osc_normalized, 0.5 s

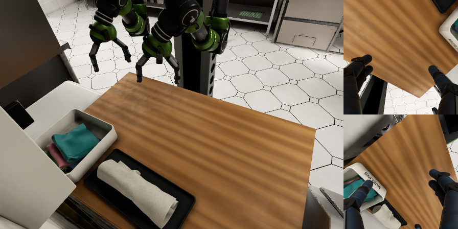R 496 -63 187, 7 5 -100, -88 47 -4, 109, tips 0 -64 146, 12 62 147, -12 62 147. L 506 154 187, 7 -7 -100, 53 -84 9, 109, tips 0 64 146, 12 -62 147, -12 -62 147. Base. Camera 959 503 600, -57 -39 -72, -50 86 -7

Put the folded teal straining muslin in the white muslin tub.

done
